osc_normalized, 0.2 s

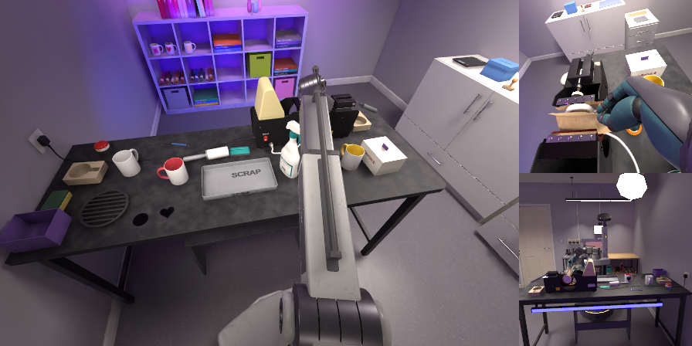R 773 -377 232, 70 -9 -71, -41 -86 -30, 0, tips 15 42 123, 24 50 120, 6 51 124, -9 31 77, -18 32 69. Base. Camera 29 145 757, 63 -21 -75, -32 -95 0

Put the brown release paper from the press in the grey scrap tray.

[-0.002, 0.002, 0.141, 0.000, 0.000, 0.000, 1.00, 0.014, 0.059, -0.060, -0.014, -0.032, -0.022, -0.005, -0.037, -0.029, 0.000, -0.003, -0.010, 0.005, 0.000, -0.011, 0.000, 0.000, 0.000]
